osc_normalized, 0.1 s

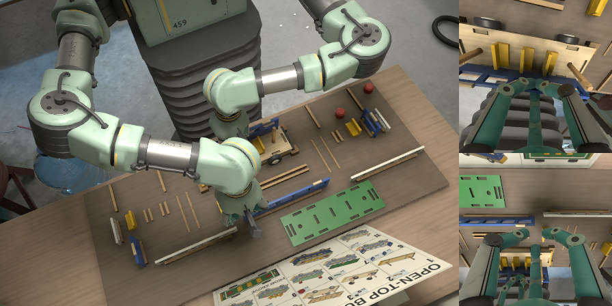R 546 -81 150, 0 0 -100, -50 -86 0, 26, tips 0 -21 146, 18 11 146, -18 11 147. L 348 -29 106, -8 -2 -100, 63 -78 -3, 2, tips 0 7 146, 7 -3 146, -10 -7 147. Base. Camera 781 -131 914, -44 9 -89, 38 92 -9

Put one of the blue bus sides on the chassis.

[0.000, 0.000, 0.000, 0.000, 0.000, 0.000, 0.64, 0.000, 0.000, 0.000, 0.000, 0.000, 0.000, 0.000, 0.000, 0.000, -0.002, 0.000, -0.013, 0.000, 0.000, 0.000, 1.00, 0.000, 0.000, 0.000, 0.000, 0.000, 0.000, 0.000, 0.000, 0.000, 0.000, 0.000, 0.000]
